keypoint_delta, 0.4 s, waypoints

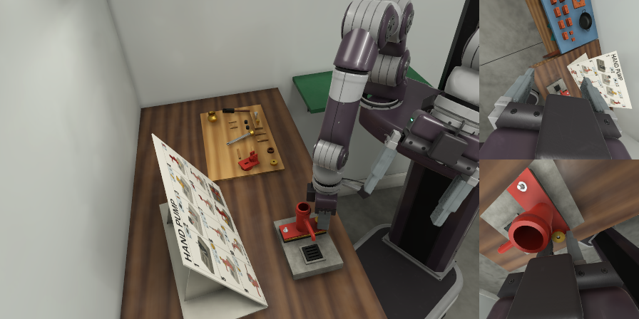R 156 751 606, 0 100 0, 19 0 98, 29. L 210 412 363, -43 86 -28, -86 -30 41, 94. Base. Camera 815, -5 66 75, 100 8 0

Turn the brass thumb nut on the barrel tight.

R498500507542499512458499489 L500500500500500499500500499 B500500500
